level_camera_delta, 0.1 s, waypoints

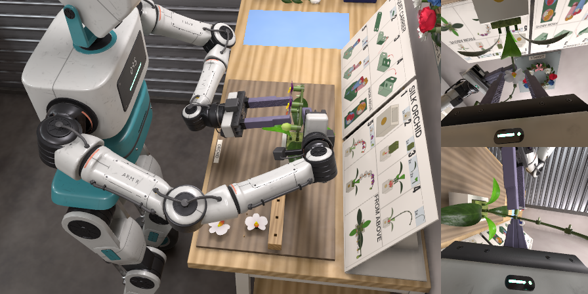R 169 937 924, 1 34 94, 6 -94 34, 0. L 121 939 937, 96 -22 -17, 17 -2 98, 57. Base. Camera 1149, -4 75 66, 100 6 0

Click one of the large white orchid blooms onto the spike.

R494500503500500500501 L507500500501499500490 B500500500
